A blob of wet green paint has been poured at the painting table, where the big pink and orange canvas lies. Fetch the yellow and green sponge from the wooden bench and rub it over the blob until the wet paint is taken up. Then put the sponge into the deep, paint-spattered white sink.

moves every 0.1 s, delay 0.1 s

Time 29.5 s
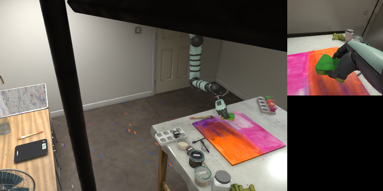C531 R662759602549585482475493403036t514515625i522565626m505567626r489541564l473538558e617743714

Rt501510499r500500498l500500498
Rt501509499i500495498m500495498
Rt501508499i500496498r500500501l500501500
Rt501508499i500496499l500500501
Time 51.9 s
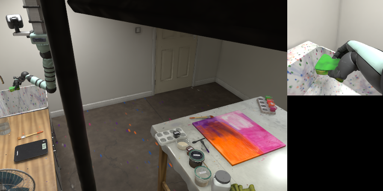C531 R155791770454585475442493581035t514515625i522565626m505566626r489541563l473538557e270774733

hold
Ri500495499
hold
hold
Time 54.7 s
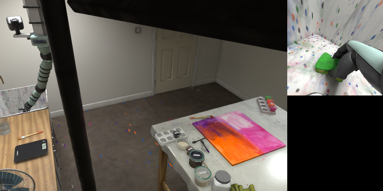C531 R162877762474596493450493586034t515516625i522565626m505567627r488541561l473539555e245770731

Rt500494501i501516501m500515500r500500503l500499503
Rt501488500i502523500m500523499r500500504l500500503
Rt501488499i502521498m500520498
Rt501491499i501515498m500513498
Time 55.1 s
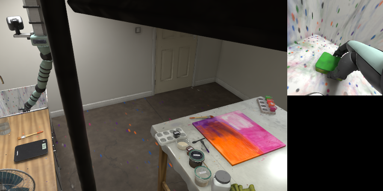C531 R162877762474596493450493586058t514508625i524581627m505582627r489540565l473538558e245770731

R500499500t500497499i500505499m500503499
R499493501t500497500i500503500m500503500
R499484502t500496500i500503500m500504500
R499474503t500496500
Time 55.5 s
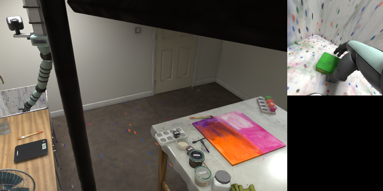C531 R162875762474596493450493586078t515500624i525594625m505594625r489540566l473538559e247771731

R497465503m500502500
R496458504
R495454505
R495453505
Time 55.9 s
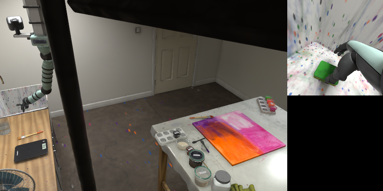C531 R161860763475596493450493586086t515497624i525597625m505598625r489540566l473538559e260775730

R495452505
R496452505499499502500
R496453506497498504500
R496453506496498505500
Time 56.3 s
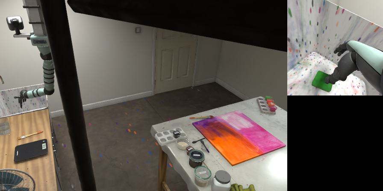C531 R159839765473596492449493586086t515497624i525597625m505598625r489540566l473538559e266776730

R496453506496497506500
R496453505496497506500
R496453506496497506500
R495453505496497507500
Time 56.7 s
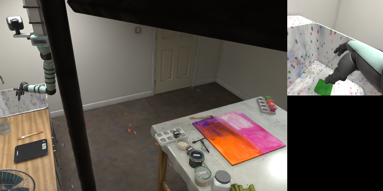C531 R157815768465592484446494584086t515497624i525597625m505598625r489540566l473538559e270777731

R497454506496497506500
R498457505496497505500
R497462504497498505500
R498471502497498504500
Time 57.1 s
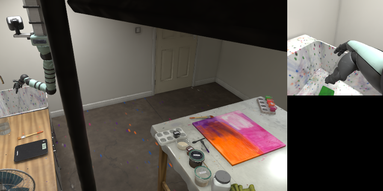C531 R155797770458588478443493582086t515497624i525597625m505598625r489540566l473538559e269777732

R499479500498498503500
R500488500499499502500
hold
hold
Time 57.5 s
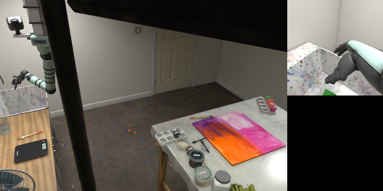C531 R155787770455585475442493581086t515497624i525597625m505598625r489540566l473538559e268776734

hold
hold
hold
hold
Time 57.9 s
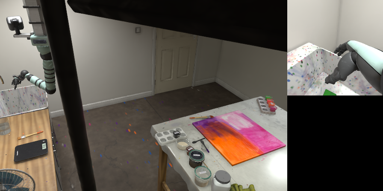C531 R155787770455585475442493581086t515497624i525597625m505598625r489540566l473538559e268776734

hold
hold
hold
hold
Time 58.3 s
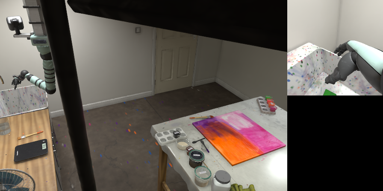C531 R155787770455585475442493581086t515497624i525597625m505598625r489540566l473538559e268776734

hold
hold
hold
hold
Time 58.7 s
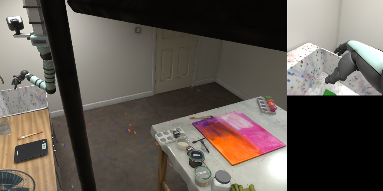C531 R155787770455585475442493581086t515497624i525597625m505598625r489540566l473538559e268776734

hold
hold
hold
